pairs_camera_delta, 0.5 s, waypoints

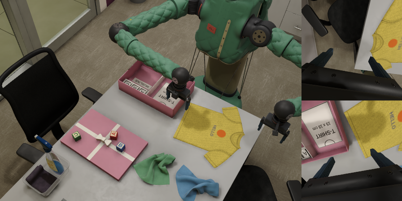R 143 9 1778, -1 61 79, 79 49 -37, 110. L 600 169 1660, -1 61 79, -79 -49 37, 110. Base. Camera 2324, 1 -61 -79

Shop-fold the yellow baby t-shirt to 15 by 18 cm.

R: position x=+0 y=+0 z=+0 rotation rx=-0.1 ry=+0.0 rz=+0.0 | L: position x=+1 y=+0 z=+0 rotation rx=-0.1 ry=+0.0 rz=+0.0 | base forward=+10 left=+53 turn_left=+3.7
